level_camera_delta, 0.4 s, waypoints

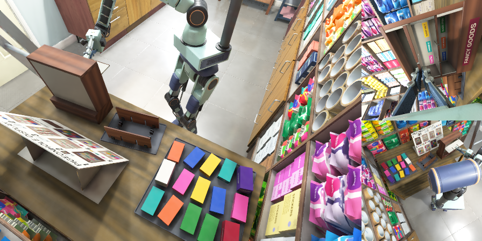R -412 589 754, -1 0 -100, 0 100 0, 5. Base. Camera 1656, 6 82 57, 100 -7 0

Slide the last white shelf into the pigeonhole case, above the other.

R483499451499500500495 B500500500
